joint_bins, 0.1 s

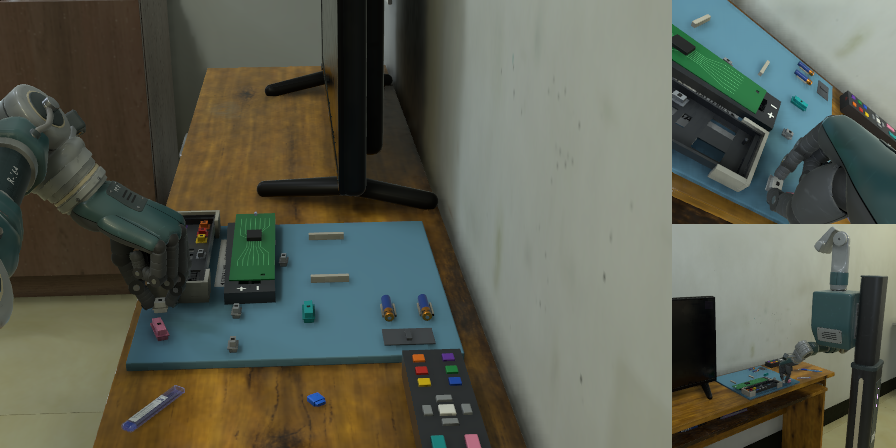R joints 20 43 -72 133 -9 -98 91, 349 -96 35, 6 -1 -100, 95 -31 6, 1, tips 15 35 124, 16 59 125, 6 44 67, -10 41 60, -21 40 55. Torso joints 625. Base. Camera 253 -1047 516, 27 88 -39, 95 -30 -1

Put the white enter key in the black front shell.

132 129 127 132 131 128 123 0 128 128 128 128 128 128 128 128 128 128 128 128 128 128 128 128 128 128 128
